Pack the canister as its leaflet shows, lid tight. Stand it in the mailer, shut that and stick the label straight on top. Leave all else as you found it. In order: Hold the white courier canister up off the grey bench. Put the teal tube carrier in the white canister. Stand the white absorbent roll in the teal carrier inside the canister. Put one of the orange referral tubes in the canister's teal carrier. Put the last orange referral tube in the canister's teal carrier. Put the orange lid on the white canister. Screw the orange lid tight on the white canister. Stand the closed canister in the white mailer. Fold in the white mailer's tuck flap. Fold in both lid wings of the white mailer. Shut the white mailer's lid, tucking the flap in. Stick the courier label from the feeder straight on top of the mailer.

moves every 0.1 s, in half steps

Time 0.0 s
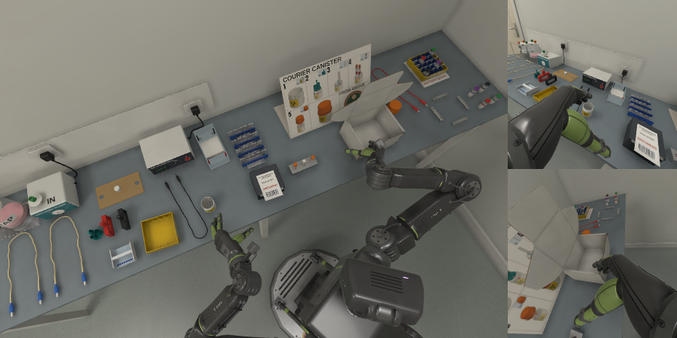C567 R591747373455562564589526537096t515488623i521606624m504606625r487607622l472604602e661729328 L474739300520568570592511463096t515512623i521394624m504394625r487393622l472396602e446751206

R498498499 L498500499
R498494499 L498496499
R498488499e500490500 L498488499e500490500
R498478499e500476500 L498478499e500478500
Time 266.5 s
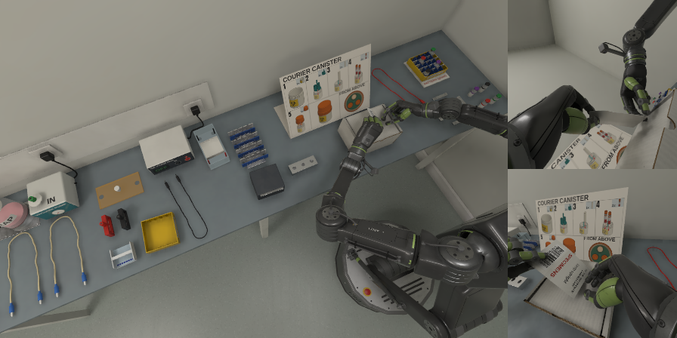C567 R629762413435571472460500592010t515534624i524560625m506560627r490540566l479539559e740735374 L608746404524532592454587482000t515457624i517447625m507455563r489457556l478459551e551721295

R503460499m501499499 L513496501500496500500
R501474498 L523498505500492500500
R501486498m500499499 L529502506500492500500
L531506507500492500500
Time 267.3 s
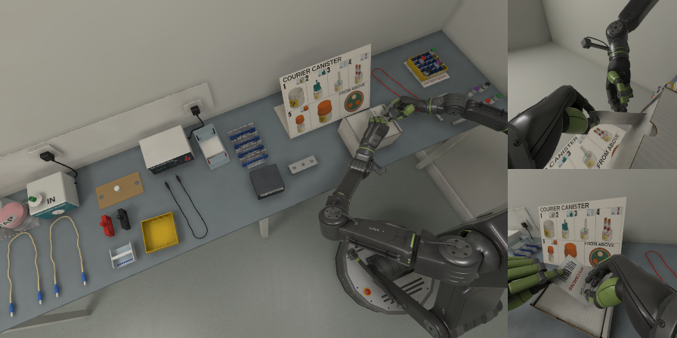C567 R629757414435570472460500592010t515534624i524560625m506559626r490540566l479539559e741733375 L614751406516533593453585478000t516457624i517447625m507455563r489457556l478459551e555728296

R498506496499500497500 L489528491495500511500
R496514495 L491524495495500511500
R494520494 L493520496497500510500
R492526493 L498512496496500507500
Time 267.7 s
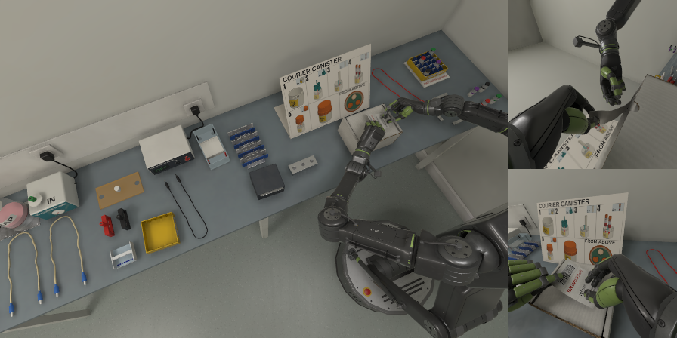C567 R629760413436571471460501592010t515534624i524560625m506559626r490540566l479539559e740734375 L611757405513537592446580475000t516457624i517447625m507455563r489457556l478459551e554728295

R494524494 L499506497
R498516496 L501500498
R499508497
hold
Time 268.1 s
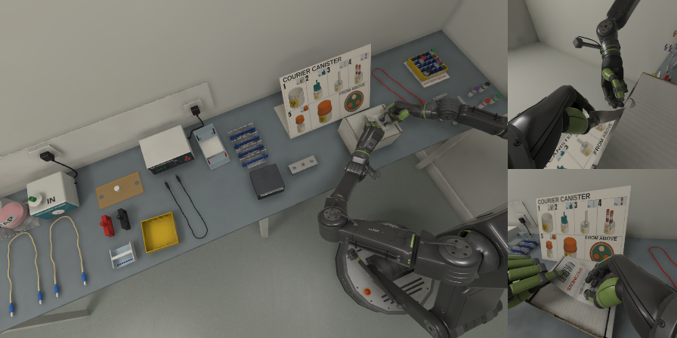C567 R627764413436571471460500592010t515534624i524560625m506559625r490540566l479539559e739736374 L611759405512539591445579474000t516458624i517447625m507455563r489457556l478459551e554728295

L501498498
hold
Rm500501500
hold
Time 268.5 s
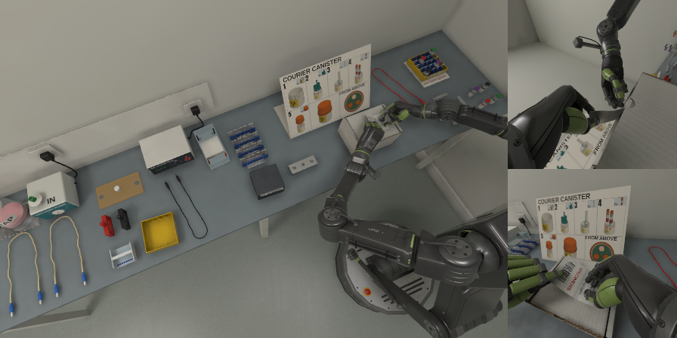C567 R627764413436571471460500592010t515534624i524560625m506559625r490540566l479539559e739736374 L611759405512539591445579474000t516458624i517447625m507455563r489457556l478459551e554728295

Rm501501500
Rm501501501
hold
R499502497m500502501
R499504497
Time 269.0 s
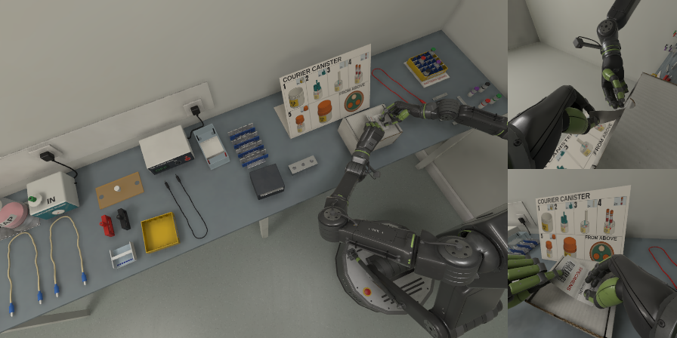C567 R628764413436571472460500592010t515534624i524560625m507558625r490540566l479539559e738736374 L611759405512539591445579474000t516458624i517447625m507455563r489457556l478459551e554728295

R499506497
R499508497
Rm499503502
R502508497
hold
R502510497m499504503
hold
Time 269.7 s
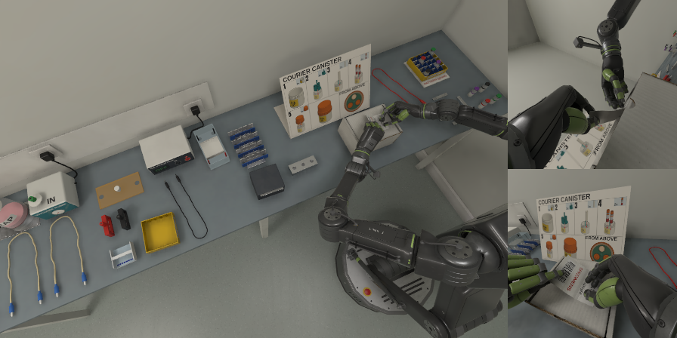C567 R627764413435571472460500592009t515534624i524560625m506558624r490540566l479539559e738737373 L611759405512539591445579474000t516458624i517447625m507455563r489457556l478459551e554728295

hold
R501496498m500505503 Lt503490496
R499496495
R488496488
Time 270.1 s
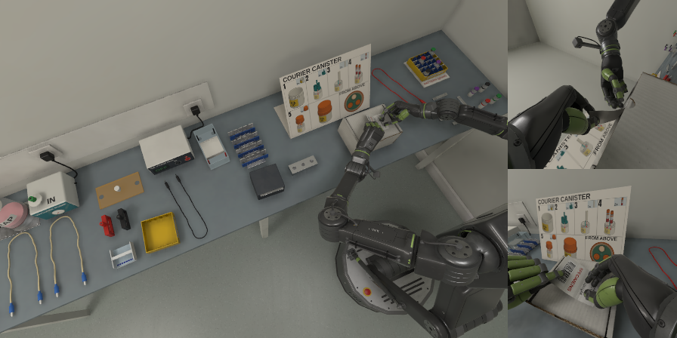C567 R627764412436571472460501592011t515534624i524560625m506560626r490540566l479539559e738736374 L611759405512539591445579474000t516458624i517447625m507455563r489457556l478459551e554728295

R479496480
R477502479
R483506485
R494506491m501500500
